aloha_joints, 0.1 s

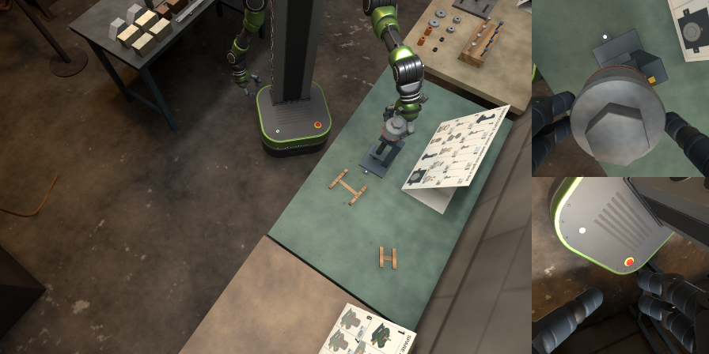R joints 102 -5 30 39 -41 95, 100 -252 645, -4 54 -84, -72 57 40, 29, tips 0 -24 145, 12 23 147, -12 23 146. L joints -3 22 76 -14 -60 -158, 672 210 1020, 1 1 -100, 96 27 1, 72, tips 0 44 145, 12 -46 146, -12 -45 146. Torso joints 822. Base. Camera 1236 -357 2042, -40 5 -92, 16 99 -2
[-0.060, 0.388, 1.327, -0.250, -1.045, -2.764, 0.57, 0.000, 0.044, 0.145, 0.012, -0.046, 0.146, -0.012, -0.045, 0.146, 1.776, -0.093, 0.532, 0.689, -0.710, 1.659, 0.23, 0.000, -0.024, 0.145, 0.012, 0.023, 0.147, -0.012, 0.023, 0.146, 0.822, 0.000, 0.000, 0.000]

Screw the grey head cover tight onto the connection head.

[-0.096, 0.419, 1.281, -0.477, -1.158, -2.363, 0.63, 0.000, 0.049, 0.145, 0.012, -0.050, 0.146, -0.012, -0.049, 0.146, 1.777, -0.093, 0.532, 0.689, -0.711, 1.658, 0.23, 0.000, -0.024, 0.145, 0.012, 0.023, 0.146, -0.012, 0.023, 0.146, 0.822, 0.000, 0.000, 0.000]
